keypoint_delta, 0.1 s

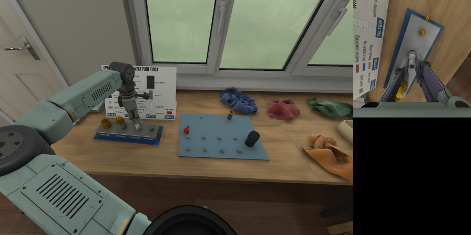R -202 479 485, 0 100 0, 27 0 -96, 15. Base. Camera 1319, 0 69 72, 100 0 0

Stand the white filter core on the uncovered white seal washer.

R500509500502501492498501508
